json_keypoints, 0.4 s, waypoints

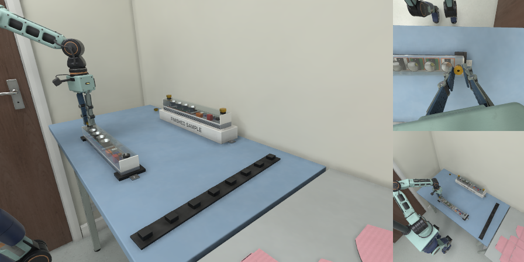R 414 196 81, 0 0 -100, -28 96 0, 24. Base. Camera 201 -825 355, 56 75 -34, 79 -61 -4
{"arm": {"points": [414.0, 195.9, 201.4, 420.3, 174.7, 81.4, 408.0, 217.2, 81.4]}, "base": [0.0, 0.0, 0.000]}

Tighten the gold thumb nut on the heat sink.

{"arm": {"points": [413.2, 196.0, 201.4, 421.7, 167.5, 81.4, 405.0, 224.5, 81.4]}, "base": [0.0, -0.1, 0.000]}
